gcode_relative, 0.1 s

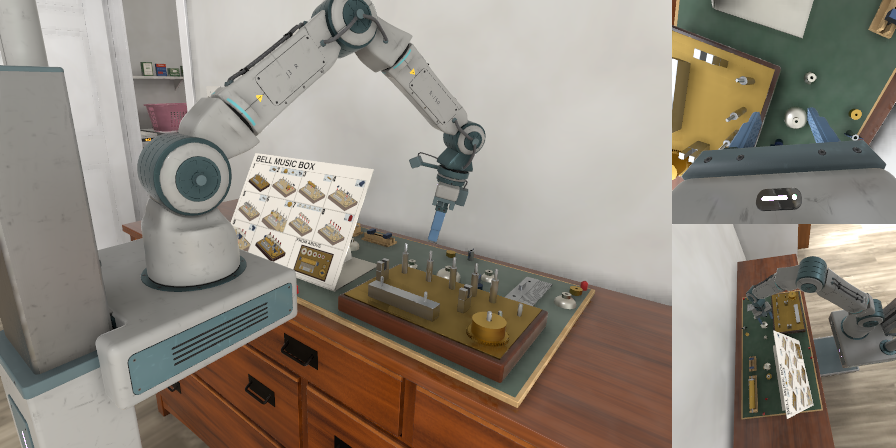R 590 -160 142, -8 19 -98, 92 40 0, 67. Base. Camera -273 -589 462, 72 62 -31, 65 -76 0

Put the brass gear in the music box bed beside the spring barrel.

G91 G1 X8.6 Y21.9 Z-3.4 A0.5 B0.1 C-0.4 S67.2
